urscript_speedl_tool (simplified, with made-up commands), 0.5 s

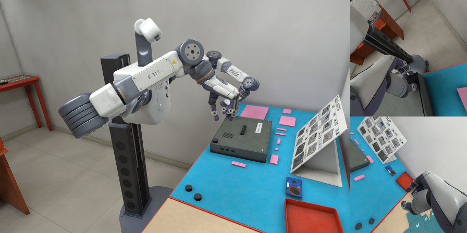R 137 292 626, 0 100 0, 99 0 -13, 15, tips 15 25 125, 15 68 125, 6 43 74, -10 41 66, -22 39 60. L 303 560 1229, -1 100 -1, 98 0 -21, 18, tips 18 -28 124, 24 -63 125, 5 -60 125, -10 -43 56, -22 -42 50. Base. Camera 628, -2 41 91, 100 5 0

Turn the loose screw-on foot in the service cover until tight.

right: speedl(in_tool([0.000, 0.000, 0.000, 0.00, 0.00, 0.00]), a=5)
right: rq_move(215)
right: set_thumb([0.000, 0.000, 0.000])
right: set_index([0.000, 0.000, 0.000])
right: set_middle([0.000, 0.000, 0.000])
right: set_ring([0.000, 0.000, 0.000])
right: set_little([0.000, 0.000, 0.000])
left: speedl(in_tool([0.002, -0.002, 0.000, 0.00, 0.00, 0.00]), a=5)
left: rq_move(245)
left: set_thumb([-0.007, 0.000, 0.000])
left: set_index([0.000, 0.000, 0.000])
left: set_middle([0.000, 0.000, 0.000])
left: set_ring([0.000, 0.000, 0.000])
left: set_little([0.000, 0.000, 0.000])
set_base([0.000, 0.000, 0.000])
